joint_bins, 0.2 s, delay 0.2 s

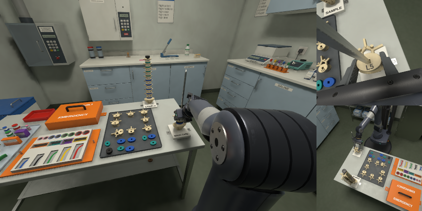R joints 18 12 95 20 36 -31, 545 -111 107, 64 0 -77, 0 -100 0, 49. Torso joints 232. Base. Head -12 32. Camera 28 134 540, 83 -18 -53, -21 -98 0

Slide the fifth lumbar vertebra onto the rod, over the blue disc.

128 128 128 128 128 128 148 128 128 128 128 128 128
